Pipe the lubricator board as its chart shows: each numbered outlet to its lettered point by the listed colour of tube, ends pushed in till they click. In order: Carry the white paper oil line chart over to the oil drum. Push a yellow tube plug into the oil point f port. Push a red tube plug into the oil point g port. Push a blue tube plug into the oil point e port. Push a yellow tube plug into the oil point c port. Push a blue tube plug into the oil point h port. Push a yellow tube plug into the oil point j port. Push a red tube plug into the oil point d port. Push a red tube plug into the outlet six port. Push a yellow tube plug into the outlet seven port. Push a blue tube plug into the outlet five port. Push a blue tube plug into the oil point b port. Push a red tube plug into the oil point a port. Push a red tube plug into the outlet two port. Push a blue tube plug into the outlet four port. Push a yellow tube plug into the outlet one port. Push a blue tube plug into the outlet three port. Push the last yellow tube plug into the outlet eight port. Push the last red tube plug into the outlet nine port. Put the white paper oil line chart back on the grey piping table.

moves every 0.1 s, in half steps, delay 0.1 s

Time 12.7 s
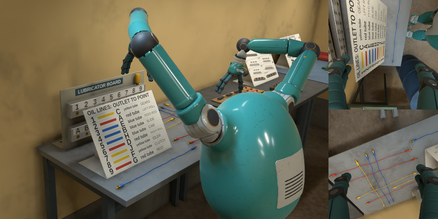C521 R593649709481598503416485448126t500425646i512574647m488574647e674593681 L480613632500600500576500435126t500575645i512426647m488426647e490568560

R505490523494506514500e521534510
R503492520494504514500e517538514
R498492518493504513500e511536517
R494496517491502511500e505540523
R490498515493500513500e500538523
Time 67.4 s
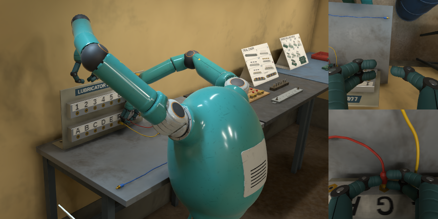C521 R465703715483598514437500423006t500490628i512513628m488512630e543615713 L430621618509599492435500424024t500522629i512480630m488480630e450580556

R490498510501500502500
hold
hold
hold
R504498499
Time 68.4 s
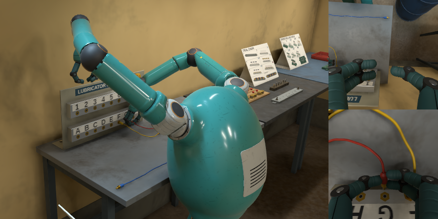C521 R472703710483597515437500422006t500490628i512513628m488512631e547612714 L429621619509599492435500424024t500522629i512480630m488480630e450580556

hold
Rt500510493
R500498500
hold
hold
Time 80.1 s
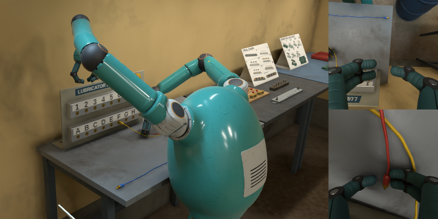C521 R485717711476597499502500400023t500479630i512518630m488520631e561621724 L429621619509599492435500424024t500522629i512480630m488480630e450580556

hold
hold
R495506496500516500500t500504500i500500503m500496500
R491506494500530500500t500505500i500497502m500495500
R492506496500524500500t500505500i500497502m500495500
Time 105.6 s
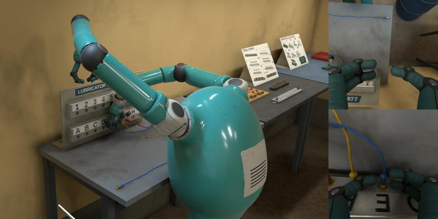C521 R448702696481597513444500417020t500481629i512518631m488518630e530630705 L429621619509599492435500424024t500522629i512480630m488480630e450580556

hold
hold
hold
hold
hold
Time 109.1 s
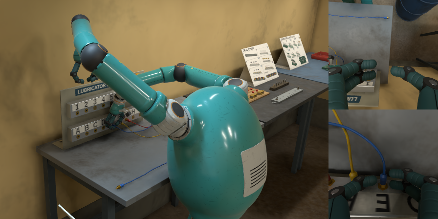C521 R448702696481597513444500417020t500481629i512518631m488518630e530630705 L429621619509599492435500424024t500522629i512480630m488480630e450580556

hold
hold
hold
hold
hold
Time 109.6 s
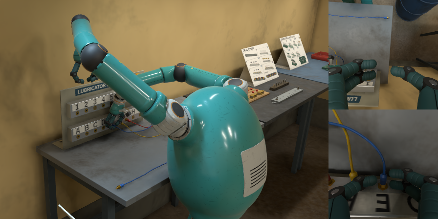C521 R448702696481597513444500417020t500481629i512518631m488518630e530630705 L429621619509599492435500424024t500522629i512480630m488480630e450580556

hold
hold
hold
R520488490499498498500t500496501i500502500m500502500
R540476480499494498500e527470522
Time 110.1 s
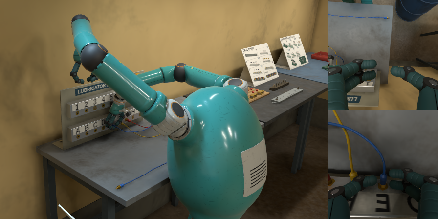C521 R448702696481597513444500417020t500481629i512518631m488518630e530630705 L429621619509599492435500424024t500522629i512480630m488480630e450580556

R559470486500478500500
R573472500500460500500t500500499
R567484522498450501500t500501499
R556498541497446500500
R553506548499444498500t500501500
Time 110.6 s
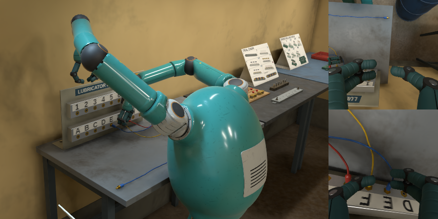C521 R463696695478597508468501405025t500478630i512520631m488520631e544624716 L429621619509599492435500424024t500522629i512480630m488480630e450580556

R554506545500442500500
R557504540498444501500e567502530
R562506536498444501500
R568506531500444500500
R573506528500444500500
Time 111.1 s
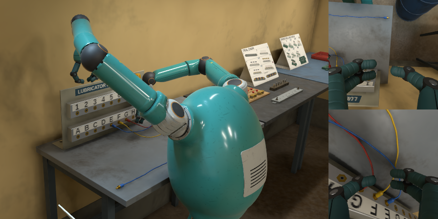C521 R479697706477597495521500402024t500479629i512520631m488520631e564625725 L429621619509599492435500424024t500522629i512480630m488480630e450580556

R578504524500444500500
R583506518500444500500
R587506512498444501500
R590512510497444500500e570494503
R586526508500448500500
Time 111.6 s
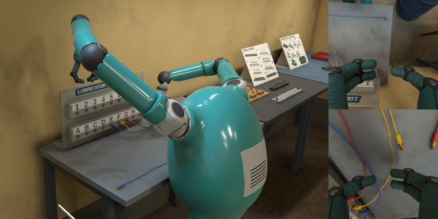C521 R501699712482597484568501426024t500479629i512520631m488520631e585627729 L429621619509599492435500424024t500522629i512480630m488480630e450580556

R575536506500454500500
R545528504499472498500
R516510501499490498500
R500500500500498500500
hold
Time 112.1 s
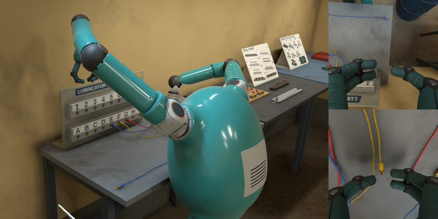C521 R517705713488597479588500452024t500479629i512520631m488520631e595627729 L429621619509599492435500424024t500522629i512480630m488480630e450580556

R500500500
hold
hold
hold
hold
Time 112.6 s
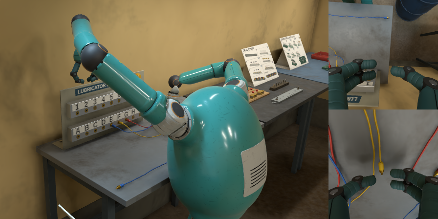C521 R517705713488597479588500452024t500479629i512520631m488520631e595627729 L429621619509599492435500424024t500522629i512480630m488480630e450580556

R491530502
R482558503
R487558502
R496538501
R500524500
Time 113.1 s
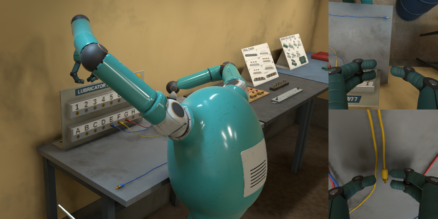C521 R514715714488597478588500452024t500479629i512520631m488520631e591633729 L429621619509599492435500424024t500522629i512480630m488480630e450580556

R500516500
R500510500
hold
hold
Ri500501502
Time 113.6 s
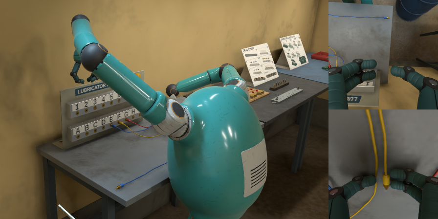C521 R514717714488597479588500452024t500479629i512520629m488520631e591634729 L429621618509599492435500424024t500522629i512480630m488480630e450580556

Rt500503501i500498502m500496500
Rt500504501i500497502m500495500
Ri500497502m500495500
Rt500503501i500497502m500495500
Rt500502501i500497502m500495500
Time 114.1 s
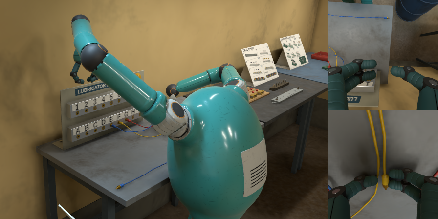C521 R514717714488597479588500452016t500483629i512516629m488515631e591634729 L429621618509599492435500424024t500522629i512480630m488480630e450580556

Rt500502501i500497502m500495500
Rt500503501i500496501m500495500
Rm500495500
Rt500498501i500496502m500500499
Ri500496501m500501499
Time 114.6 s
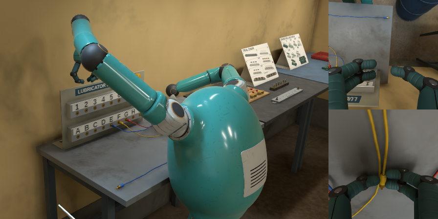C521 R514717714488597479588501452008t500486629i512512629m488510631e591634729 L429621618509599492435500424024t500522629i512480630m488480630e450580556

Ri500496501
Rt500503499i500499500m500496499
Rt500504499
Rt500505499m500495499
Rt500505498i500498499m500495498
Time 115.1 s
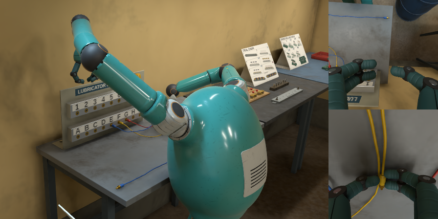C521 R514717714488597479588500452007t500486628i512510629m488510631e591634729 L429621618509599492435500424024t500522629i512480630m488480630e450580556

Rt500505498
Rt500506498i500497499m500494497
Ri500496499
Rt500507497m500493497
Ri500495498m500492496
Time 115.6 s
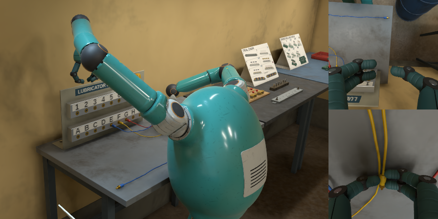C521 R514717714488597479588501452007t500486629i512510629m488510631e591634729 L429621618509599492435500424024t500522629i512480630m488480630e450580556

Rt500508496
hold
R502504496
R500484487499506498500t500509495i500494497m500491495
R493462470499512498500e499476498
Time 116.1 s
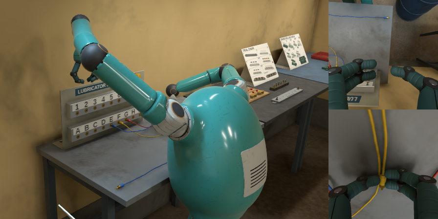C521 R514717713488597479588501452007t500486629i512510629m488510631e591634729 L429621619509599492435500424024t500522629i512480630m488480630e450580556

R482448443500524500500t500510494i500493496m500489494e492468499
R476448418500534500500t500511494i500492496e480472497
R474456405499540498500
R468460401500542500500t500512493i500492496m500488494
R470472397499542498500t500513492i500491495
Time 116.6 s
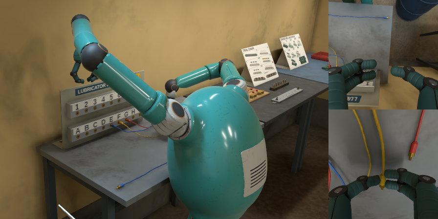C521 R508704694482597483570501429006t500487629i512509630m488510631e584627729 L429621619509599492435500424024t500522629i512480630m488480630e450580556

R469472398499542498500m500487493
R466474398497546500500t500514491i500490494m500486492e411490484
R461478402499548498500i500489494
R450480407499552498500t500515491m500485492
R438480414500556500500t500515490m500485491
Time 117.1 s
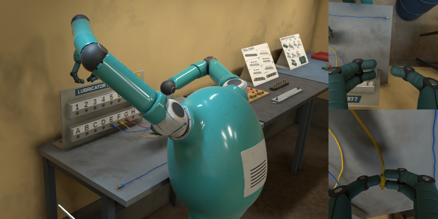C521 R498697666477597492535500406006t500487630i512509630m488510632e558625723 L429621619509599492435500424024t500522629i512480630m488480630e450580556

R428484431500558500500t500516489i500488493m500484491
R418490451500560500500
R406496478501560502500t500515490i500489493m500485491
R398502501501556502500
R397508522501550502500t500516489i500488492m500484490e448506451
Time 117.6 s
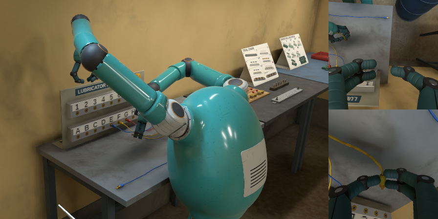C521 R478694653476597504485500401005t500487630i512509631m488510632e536625710 L429621619509599492435500424024t500522629i512480630m488480630e450580556

R396510538500546503500t500518487i500487491m500483489e456508455
R396514545500544503500t500519486i500486490m500482488
R400522547501542502500i500485490m500481488
R406532548501536502500t500520486
R416536545501528502500t500520485
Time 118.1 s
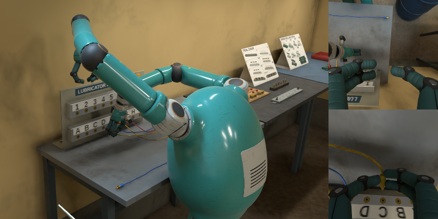C521 R450697663480597514444500417005t500487630i512508631m488510632e523629696 L429621619509599492435500424024t500522629i512480630m488480630e450580556

R453524528501516502500
R487506510
R501500504t500519486
Rt500516490i500488493m500484491
hold
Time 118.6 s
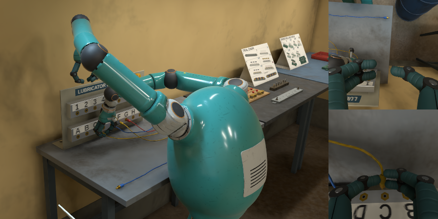C521 R440702669482597517433500426005t500487630i512509631m488510632e518634689 L430621619509599492435500424024t500522629i512480630m488480630e450580556

hold
Rt500516489
hold
hold
hold
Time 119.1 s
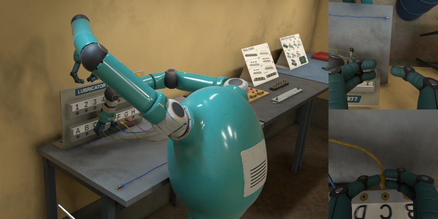C521 R440702669481597517433500425005t500487631i512509631m488510633e518634689 L429621619509599492435500424024t500522629i512480630m488480630e450580556

hold
hold
hold
hold
hold
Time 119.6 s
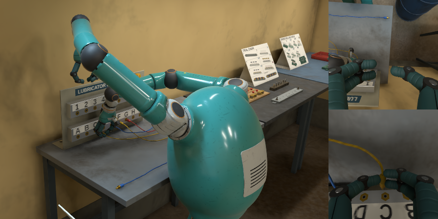C521 R440702669482597517433500425005t500487631i512509631m488510633e518634689 L429621619509599492435500424024t500522629i512480630m488480630e450580556

R498500501
R489500508501494502500
R478500514501488502500
R476500518500490500500
R481500514500496500500
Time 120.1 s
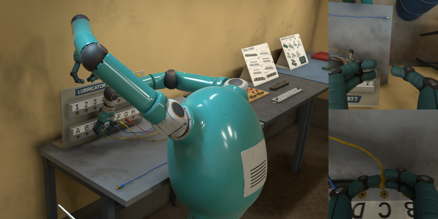C521 R437702671480597516438500422005t500487631i512509631m488510633e517635688 L429621619509599492435500424024t500522629i512480630m488480630e450580556

R486500511
R489500508
R488500511
R488500511
R490498510501500502500t500517489i500487492m500483490
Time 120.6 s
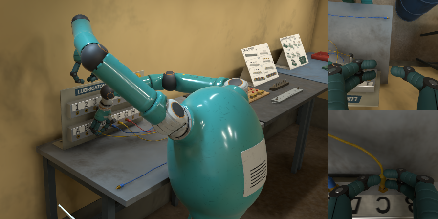C521 R433702674480597515438500421005t500487630i512508631m488510633e516636685 L429621619509599492435500424024t500522629i512480630m488480630e450580556

Rt500519486i500486490m500482488
Rt500520485i500484489m500480487
Rt500521484m500479486
hold
hold
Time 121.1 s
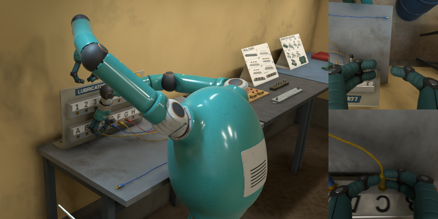C521 R433702674480597516438500421005t500487631i512508631m488510633e516636685 L430621619509599492435500424024t500522629i512480630m488480630e450580556

R492498509
R485496514
R482496516
R480494520
hold
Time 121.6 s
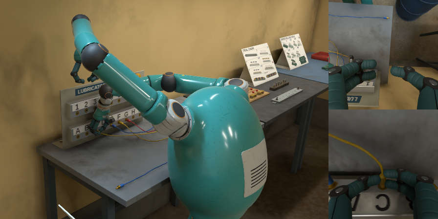C521 R431702675481597515439500421005t500487631i512508631m488510633e515637683 L430621618509599492435500424024t500522629i512480630m488480630e450580556

hold
R486496515
hold
hold
hold
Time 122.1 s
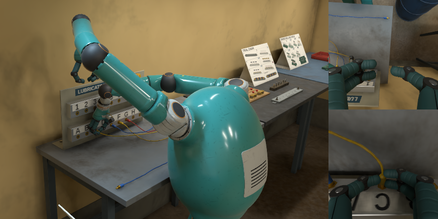C521 R431702675481597515438500421005t500487631i512508631m488509633e515637682 L430621618509599492435500424024t500522629i512480630m488480630e450580556

hold
hold
hold
hold
R496496508
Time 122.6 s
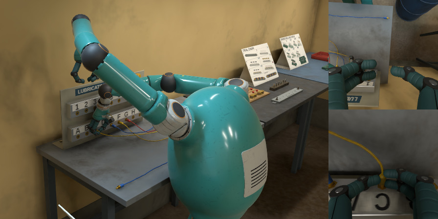C521 R431702675481597515438500421005t500487631i512508631m488509633e515637682 L430621618509599492435500424024t500522629i512480630m488480630e450580556

R504498499e506488515
R508498497
hold
hold
hold
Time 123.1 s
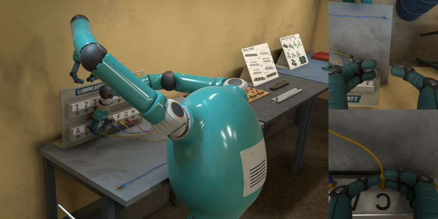C521 R432702675479597516438500421005t500487631i512508631m488510633e515636685 L429621619509599492435500424024t500522629i512480630m488480630e450580556

hold
hold
R500500500i500484489m500480486
R497500502t500514489i500490492m500486490
Rt500502496i500502497m500499495
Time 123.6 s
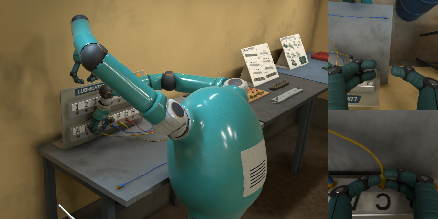C521 R432702675480597516439500421005t500488631i512508631m488510633e515636684 L429621619509599492435500424024t500522629i512480630m488480630e450580556

Rt500494499i500509499m500507497
Rt500493500i500510500m500508498
Rt500492501i500509501m500508500
Rt500497500i500504500m500504500
Ri500501500m500501500
